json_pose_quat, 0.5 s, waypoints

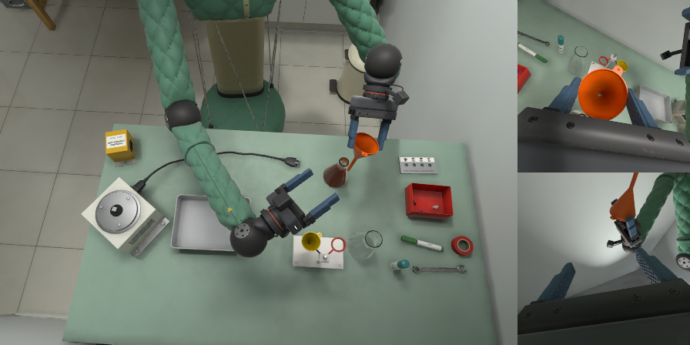R 854 188 380, -51 85 15, -77 -37 -52, 99. L 733 334 331, 77 -17 -61, -5 -98 21, 71. Camera 1094 29 1149, -35 2 -94, 8 100 -1
{"right": {"position": [0.854, 0.188, 0.380], "rotation": [0.540, -0.634, 0.156, 0.531], "gripper": 0.099}, "left": {"position": [0.733, 0.334, 0.331], "rotation": [0.107, 0.897, 0.022, 0.429], "gripper": 0.071}}

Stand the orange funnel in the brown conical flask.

{"right": {"position": [0.854, 0.188, 0.379], "rotation": [0.540, -0.633, 0.155, 0.532]}, "left": {"position": [0.705, 0.326, 0.295], "rotation": [0.006, 0.954, -0.020, 0.299], "gripper": 0.064}}
